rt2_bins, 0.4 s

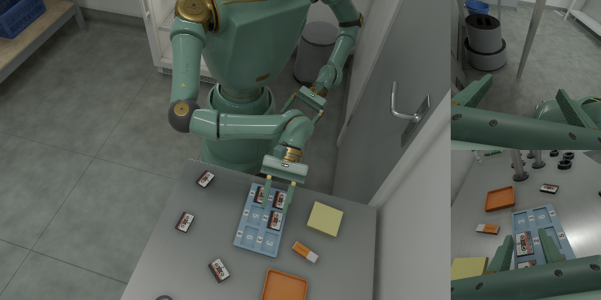R 667 -279 853, 58 -60 -55, -71 -70 0, 43. L 318 61 665, 24 -83 -51, -95 -30 4, 110. Camera 959 -561 1610, -54 27 -80, 46 89 -1

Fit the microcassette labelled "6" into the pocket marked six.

0 135 127 118 127 127 129 155 128 128 128 128 128 128 0
